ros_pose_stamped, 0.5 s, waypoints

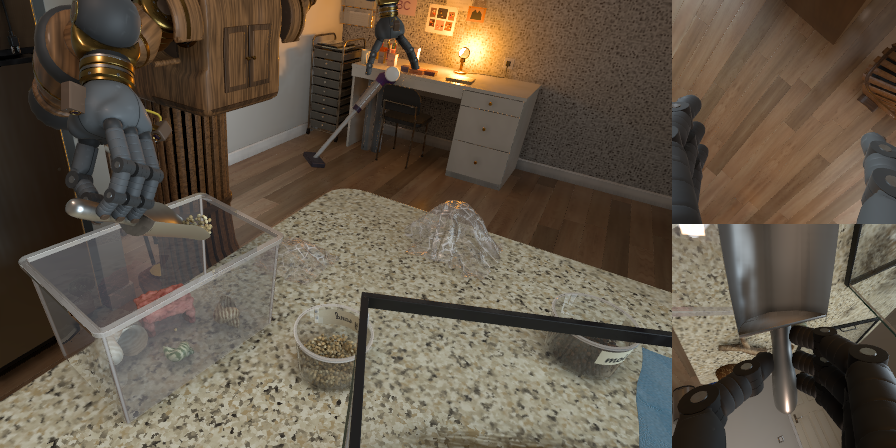R 577 -739 316, 43 -44 -79, 90 28 33, 12, tips 0 -16 145, 23 13 146, 0 13 146, -23 15 146. L 425 372 310, 25 -5 -97, -80 -57 -18, 126, tips 0 76 145, 23 -74 147, 0 -74 147, -23 -74 147. Camera 1024 -1010 585, -41 76 -50, 85 51 8
right_pose: {position: {x: 0.5774, y: -0.7387, z: 0.3162}, orientation: {x: 0.599, y: 0.732, z: -0.037, w: 0.322}}
right_gripper: {position: 0.0116}
right_thumb: {thumb_x: 0.0000, thumb_y: -0.0161, thumb_z: 0.1446}
right_index: {index_x: 0.0230, index_y: 0.0128, index_z: 0.1457}
right_middle: {middle_x: 0.0000, middle_y: 0.0132, middle_z: 0.1457}
right_ring: {ring_x: -0.0230, ring_y: 0.0148, ring_z: 0.1457}
left_pose: {position: {x: 0.4247, y: 0.3724, z: 0.3103}, orientation: {x: -0.877, y: 0.463, z: -0.125, w: 0.037}}
left_gripper: {position: 0.1261}
left_thumb: {thumb_x: 0.0000, thumb_y: 0.0758, thumb_z: 0.1449}
left_index: {index_x: 0.0230, index_y: -0.0741, index_z: 0.1465}
left_middle: {middle_x: 0.0000, middle_y: -0.0741, middle_z: 0.1465}
left_ring: {ring_x: -0.0230, ring_y: -0.0741, ring_z: 0.1465}

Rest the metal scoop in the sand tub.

right_pose: {position: {x: 0.5867, y: -0.6787, z: 0.3291}, orientation: {x: 0.491, y: 0.712, z: -0.281, w: 0.416}}
right_gripper: {position: 0.0002}
right_thumb: {thumb_x: 0.0000, thumb_y: 0.0115, thumb_z: 0.1299}
right_index: {index_x: 0.0230, index_y: -0.0004, index_z: 0.1397}
right_middle: {middle_x: 0.0000, middle_y: -0.0012, middle_z: 0.1395}
right_ring: {ring_x: -0.0230, ring_y: -0.0022, ring_z: 0.1386}
left_pose: {position: {x: 0.4266, y: 0.3712, z: 0.3101}, orientation: {x: -0.877, y: 0.463, z: -0.125, w: 0.037}}
